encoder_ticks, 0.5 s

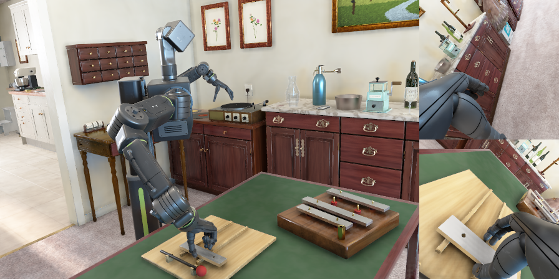R joints 83 121 -123 72 148 -68 -120, 104 -629 37, 1 0 -100, 73 68 1, 38, tips 13 14 104, 20 65 105, 5 64 105, -9 34 55, -18 33 50. L joints -64 62 92 129 89 -81 12, 319 453 282, 0 0 -100, -100 0 0, 81, tips 13 10 103, 18 -89 104, 3 -90 105, -11 -90 102, -24 -88 86. Torso joints 714. Base. Camera 87 -1487 568, 7 96 -25, 99 -9 -7
2996,3429,646,2862,3738,1278,687,38,13,14,104,20,65,105,5,64,105,-9,34,55,-18,33,50,1318,2757,3096,3517,3063,1129,2180,81,13,10,103,18,-89,104,3,-90,105,-11,-90,102,-24,-88,86,714,0,0,2048

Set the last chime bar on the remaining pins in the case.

3029,3430,627,2854,3717,1277,692,36,13,16,104,20,62,105,5,62,106,-9,34,55,-18,33,50,1319,2758,3097,3517,3063,1127,2181,81,13,10,103,18,-89,104,3,-90,105,-11,-90,102,-24,-88,86,713,0,0,2048
